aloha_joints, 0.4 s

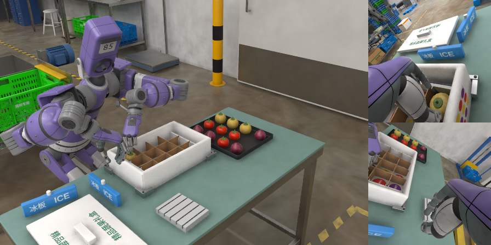R joints 141 79 -79 88 116 -88 -37, 479 -391 232, 0 0 -100, 62 78 0, 14, tips 15 32 124, 21 62 125, 4 62 125, -13 62 122. L joints 115 17 -77 126 66 -72 42, 352 -128 98, -4 -3 -100, -38 92 -2, 33, tips 14 -12 124, 16 -77 126, 6 -45 63, -10 -43 56. Torso joints 301. Base. Camera 1194 -1212 905, -42 79 -46, 89 45 -4
[2.014, 0.298, -1.349, 2.193, 1.159, -1.261, 0.729, 0.35, 0.014, -0.012, 0.124, 0.016, -0.077, 0.126, 0.006, -0.045, 0.063, -0.010, -0.043, 0.056, 2.458, 1.385, -1.385, 1.528, 2.029, -1.536, -0.645, 0.15, 0.015, 0.032, 0.124, 0.021, 0.062, 0.125, 0.004, 0.062, 0.125, -0.013, 0.062, 0.122, 0.301, 0.000, 0.000, 0.000]

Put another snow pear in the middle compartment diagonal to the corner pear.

[2.062, 0.481, -1.204, 2.232, 1.370, -1.295, 0.590, 0.34, 0.015, -0.014, 0.124, 0.016, -0.079, 0.126, 0.006, -0.044, 0.073, -0.010, -0.041, 0.064, 2.458, 1.385, -1.385, 1.528, 2.029, -1.537, -0.645, 0.15, 0.015, 0.032, 0.124, 0.021, 0.062, 0.125, 0.004, 0.062, 0.125, -0.013, 0.062, 0.122, 0.301, 0.000, 0.000, 0.000]
